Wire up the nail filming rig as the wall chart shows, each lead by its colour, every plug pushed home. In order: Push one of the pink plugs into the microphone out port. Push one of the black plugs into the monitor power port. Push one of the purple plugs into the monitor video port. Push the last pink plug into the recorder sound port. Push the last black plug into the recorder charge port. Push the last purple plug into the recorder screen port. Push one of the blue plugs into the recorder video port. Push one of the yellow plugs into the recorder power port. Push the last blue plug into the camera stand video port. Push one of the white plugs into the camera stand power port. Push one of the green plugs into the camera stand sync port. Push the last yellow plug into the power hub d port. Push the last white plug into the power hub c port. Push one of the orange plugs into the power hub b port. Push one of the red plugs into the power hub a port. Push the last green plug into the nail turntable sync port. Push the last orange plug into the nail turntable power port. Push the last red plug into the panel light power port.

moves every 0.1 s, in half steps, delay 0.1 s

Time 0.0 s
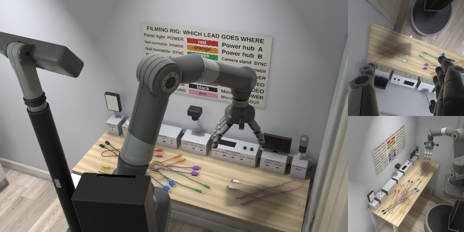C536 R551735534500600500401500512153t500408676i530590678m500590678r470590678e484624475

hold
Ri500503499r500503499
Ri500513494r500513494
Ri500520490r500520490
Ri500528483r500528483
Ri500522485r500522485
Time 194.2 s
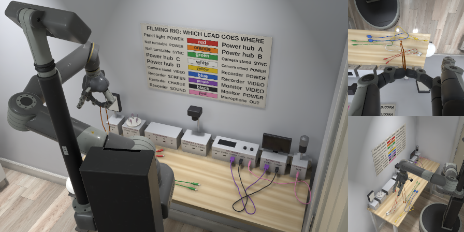C536 R407726591500600509408496538000t500487658i530601674m500507661r470594676e372661492

R553488486
R566486482e504496511
R578484480
R589482475
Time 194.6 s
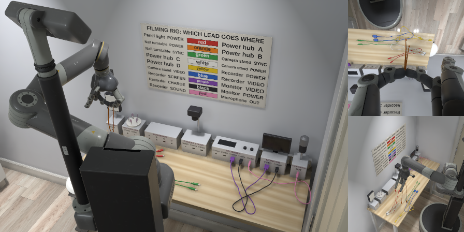C536 R418723588499600510407496538000t500487658i530601674m500507661r470594676e373660494

R598482471
R609482464e513490534
R620482460e513492545
R626484457
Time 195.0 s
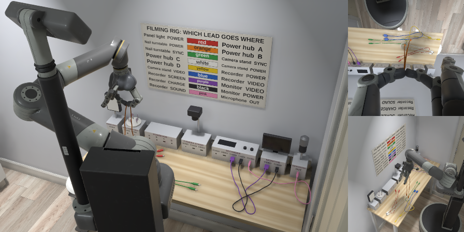C536 R443719580499600510407495538000t500487658i530601674m500507661r470594676e378656502

R630486455
R631488451
R629490449
R629496449e554486583
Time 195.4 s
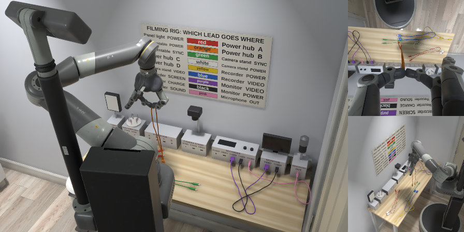C536 R468716571499600510407495538000t500487658i530601674m500507661r470594676e384651513

R627504449
R621516450
R617528449
R613538451
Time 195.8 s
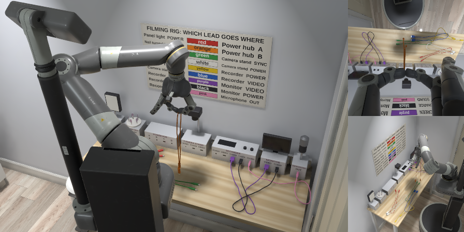C536 R495718559498600510407495538000t500487658i530601674m500507661r470594676e400646531

R608546454
R602556455e596506572
R598562456e601514568
R595570460
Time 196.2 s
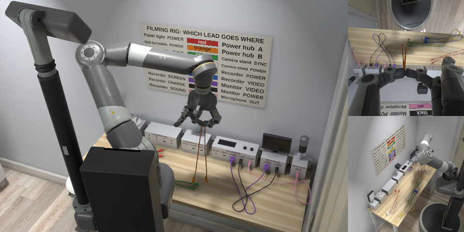C536 R519728548498600510407495538000t500487658i530601674m500507661r470594676e423644547

R591578463
R588586465
R586594465e616544546
R586600465e619556543
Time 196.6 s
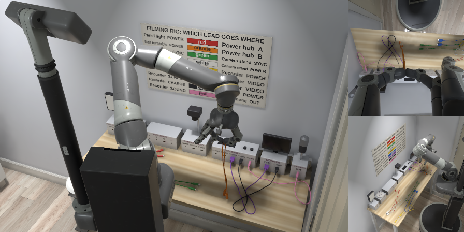C536 R539745539498600509408495538000t500487658i530601674m500507661r470594676e449647558

R586606465e622564533
R588608465e622568523
R589606463e620574512
R589604463e615576502
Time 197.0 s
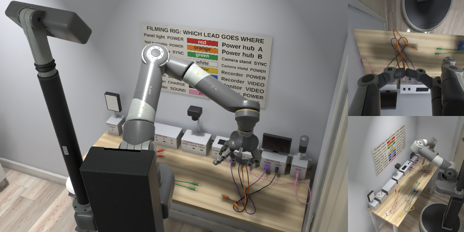C536 R558768531499600509408495538000t500487658i530601674m500507661r470594676e477661565

R588602465e608578492
R584596466e597574485
R578590469e586572479
R569582474e572566477
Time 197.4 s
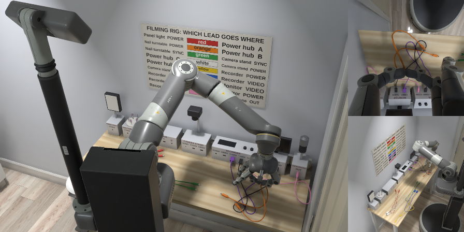C536 R579792522499600509408495538000t500488658i530601674m500507661r470594676e506681561

R562572477e563560475
R554564480e552556476
R547556483
R539546486
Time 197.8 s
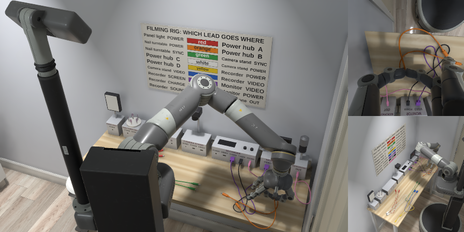C536 R591805517499600509408495538000t500488658i530601674m500507661r470594676e517691556

R530536490
R523528493
R515518494
R509510495t500503498i500510494m500494497r500502499
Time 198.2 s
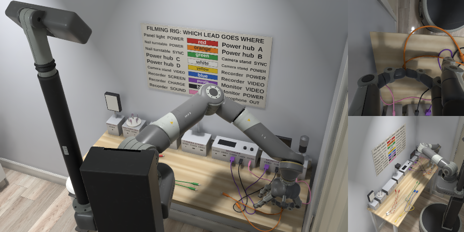C536 R598814514499600509407496538000t500488658i530601674m500507661r470594676e524698552

Rt500498499i500508495m500502498r500513493
Rt500492499i500515490m500510499r500520488
Rt500490500i500519486m500513500r500525484
Rt500490500m500512500r500519487
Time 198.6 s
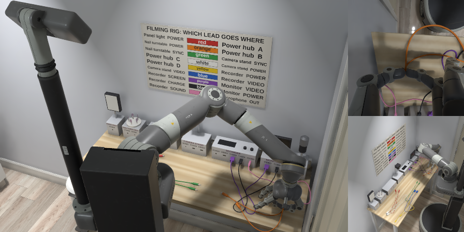C536 R599815513500600509408496538002t500485658i530608670m500511660r470605671e524699551

Rt500494500i500509492m500507500r500512491
Rt500498500i500505496m500502500
hold
R500496500
